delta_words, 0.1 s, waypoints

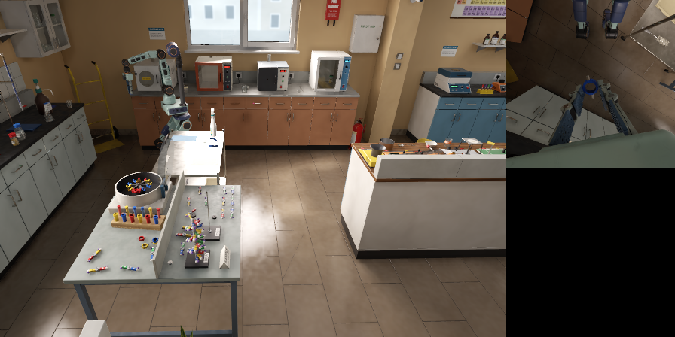R -1234 954 3148, -1 100 0, 75 1 -67, 33. Base. Camera 1351, 1 51 86, 100 -1 0

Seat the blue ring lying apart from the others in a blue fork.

R right 0 ccw 1 close 6 B602507553
